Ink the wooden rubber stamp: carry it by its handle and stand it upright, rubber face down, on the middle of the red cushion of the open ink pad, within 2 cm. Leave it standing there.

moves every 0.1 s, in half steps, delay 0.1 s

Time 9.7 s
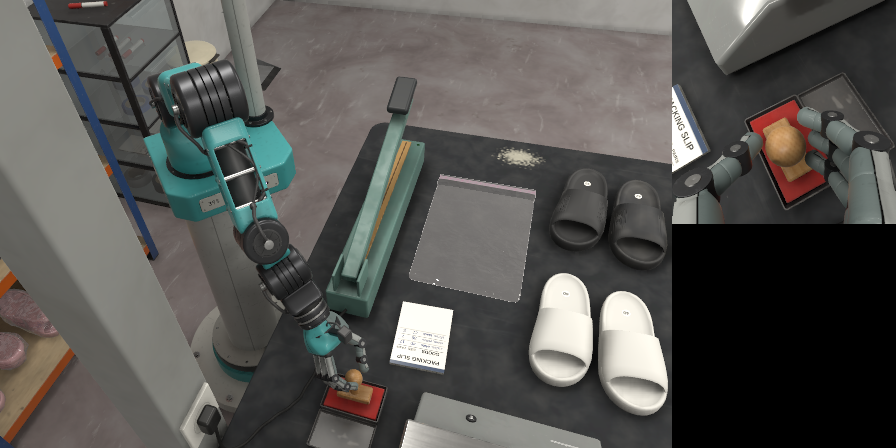C547 R492729373547576455431500428039t500473621i519521622m500527623r481526623

hold
Rm500501500
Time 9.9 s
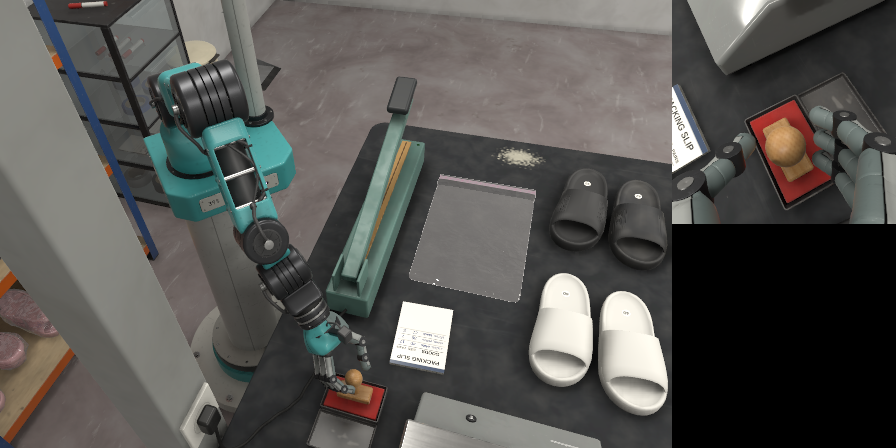C547 R492729373547576455431500428044t500470622i519527623m500529623r481528623

R499496502
R495486506i500501500
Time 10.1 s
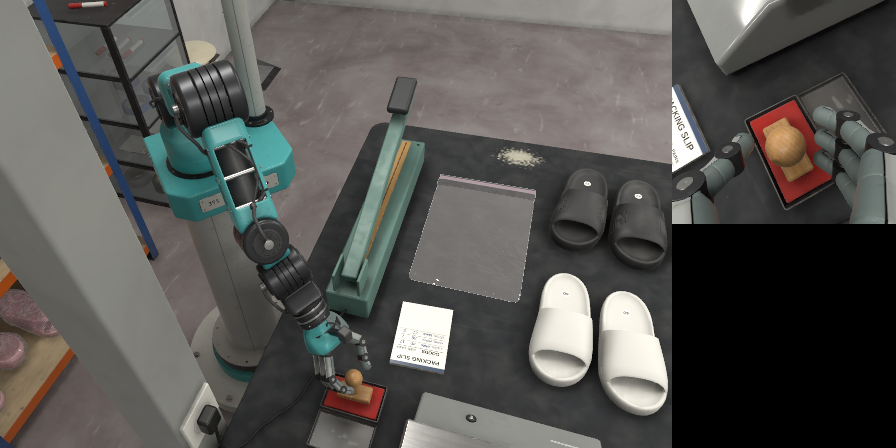C547 R492729373547576455431500428045t500470622i519528623m500529623r481529623

R490474511
R484460514
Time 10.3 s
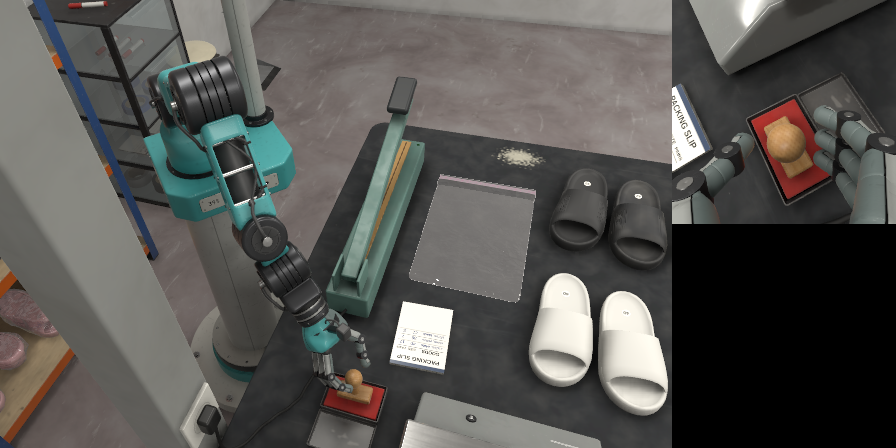C547 R491726374547576455431500428045t500470622i519529623m500530623r481529623

R482448518
R480434521
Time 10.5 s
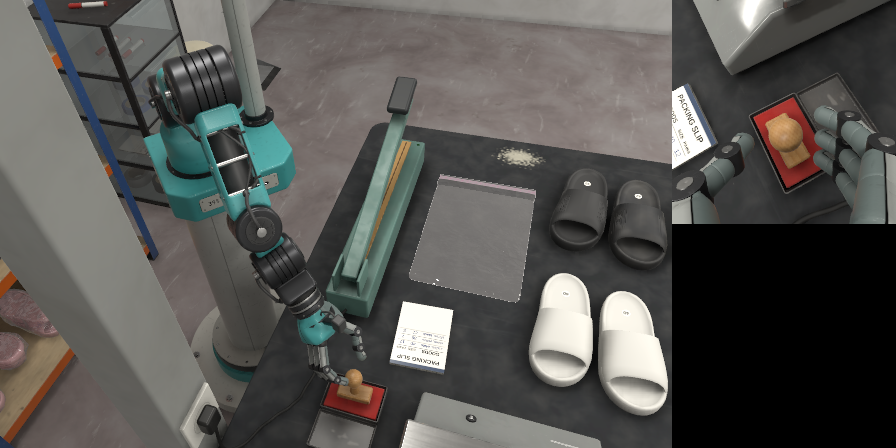C547 R489721375547576455431500428045t500470622i519529623m500530623r481529623

R481430519
R482432518
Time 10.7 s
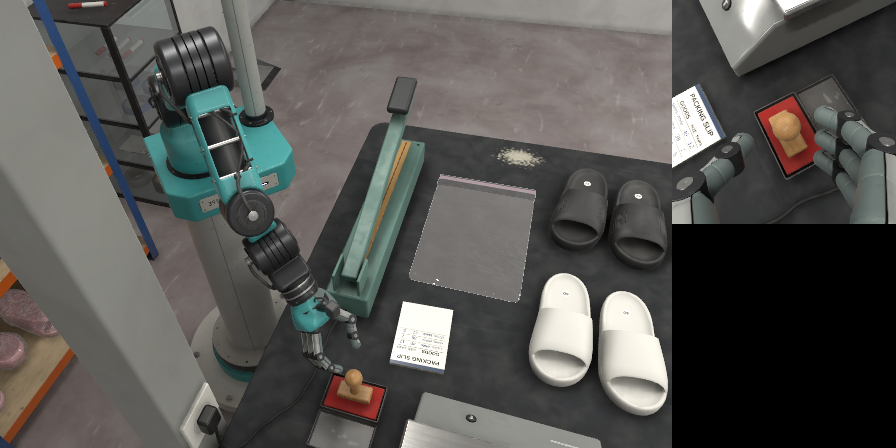C547 R486713378547576455431500428045t500470622i519529623m500530623r481529623

R485442512
R489454508
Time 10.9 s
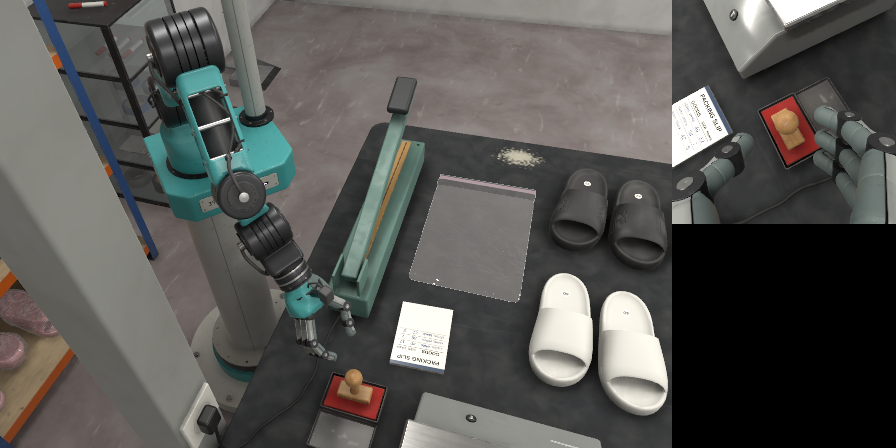C547 R485707379547576455431500428045t500470622i519529623m500530623r481529623

R494470504
R498486504
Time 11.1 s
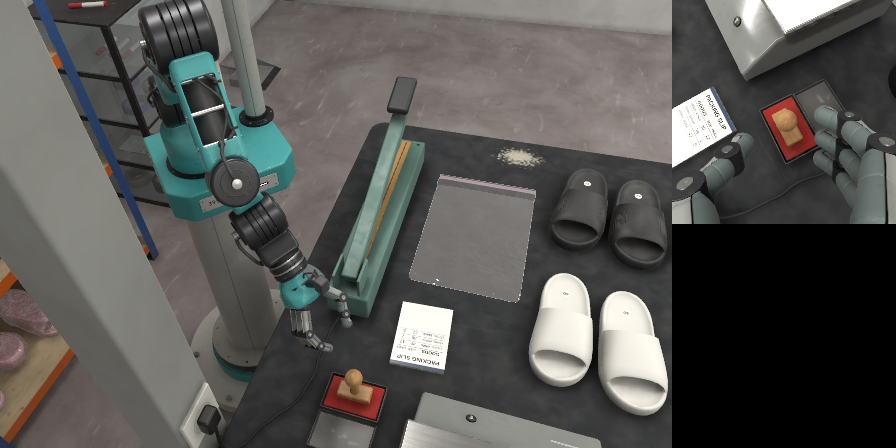C547 R484703380547576455431500428045t500470622i519529623m500530623r481529623

hold
hold
